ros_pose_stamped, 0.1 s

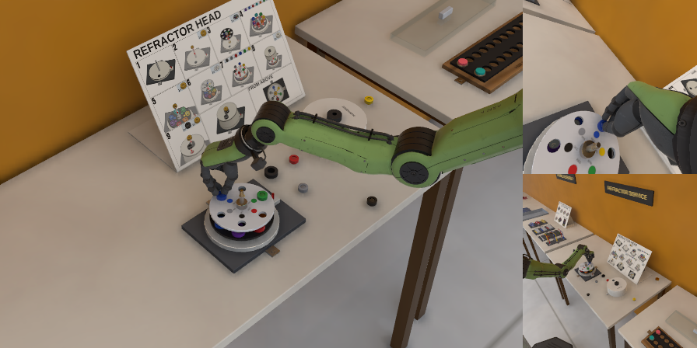R 713 -129 94, 0 0 -100, 100 6 0, 1, tips 15 38 124, 24 55 126, 6 53 126, -10 40 66. Base. Camera 255 951 1286, 23 -68 -70, -94 -33 1
pose: {position: {x: 0.7128, y: -0.1292, z: 0.0936}, orientation: {x: 0.684, y: 0.729, z: -0.001, w: 0.001}}
gripper: {position: 0.0010}
thumb: {thumb_x: 0.0149, thumb_y: 0.0380, thumb_z: 0.1244}
index: {index_x: 0.0236, index_y: 0.0547, index_z: 0.1256}
middle: {middle_x: 0.0065, middle_y: 0.0532, middle_z: 0.1256}
ring: {ring_x: -0.0098, ring_y: 0.0404, ring_z: 0.0661}
base: {forward: 0.0000, left: 0.0000, turn_left: 0.000}

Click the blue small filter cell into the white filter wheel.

pose: {position: {x: 0.7128, y: -0.1293, z: 0.0931}, orientation: {x: 0.684, y: 0.729, z: 0.000, w: 0.000}}
gripper: {position: 0.0000}
thumb: {thumb_x: 0.0149, thumb_y: 0.0417, thumb_z: 0.1244}
index: {index_x: 0.0236, index_y: 0.0513, index_z: 0.1255}
middle: {middle_x: 0.0064, middle_y: 0.0513, middle_z: 0.1255}
ring: {ring_x: -0.0098, ring_y: 0.0401, ring_z: 0.0660}
